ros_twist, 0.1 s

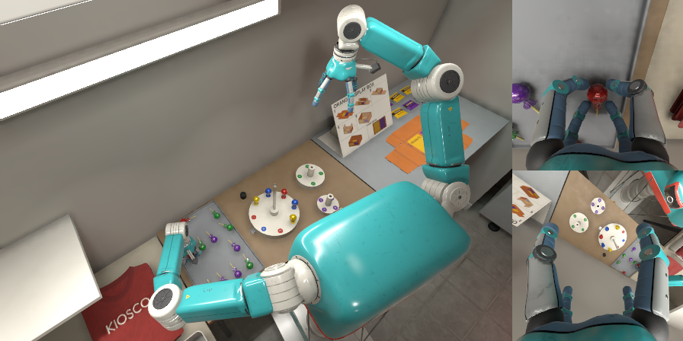R 402 -115 618, 0 0 -100, 0 100 0, 126, tips 0 -73 123, 72 0 123, 0 72 123, -72 0 123. L 414 484 26, 1 0 -100, -82 57 -1, 37, tips 0 25 123, 26 0 123, 0 -25 123, -26 0 123. Base. Camera -134 410 1163, 56 -26 -79, -45 -89 -3

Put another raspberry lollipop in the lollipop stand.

right_twist: {linear: {x: 0.000, y: 0.000, z: 0.000}, angular: {x: 0.00, y: 0.00, z: 0.00}}
right_gripper: {position: 0.126}
right_thumb: {thumb_x: 0.000, thumb_y: 0.000, thumb_z: 0.000}
right_index: {index_x: 0.000, index_y: 0.000, index_z: 0.000}
right_middle: {middle_x: 0.000, middle_y: 0.000, middle_z: 0.000}
right_ring: {ring_x: 0.000, ring_y: 0.000, ring_z: 0.000}
left_twist: {linear: {x: 0.000, y: 0.001, z: -0.003}, angular: {x: 0.00, y: 0.00, z: 0.00}}
left_gripper: {position: 0.038}
left_thumb: {thumb_x: 0.000, thumb_y: 0.000, thumb_z: 0.000}
left_index: {index_x: 0.000, index_y: 0.000, index_z: 0.000}
left_middle: {middle_x: 0.000, middle_y: 0.000, middle_z: 0.000}
left_ring: {ring_x: 0.000, ring_y: 0.000, ring_z: 0.000}
cmd_vel: {linear: {x: 0.000, y: 0.000}, angular: {z: 0.00}}
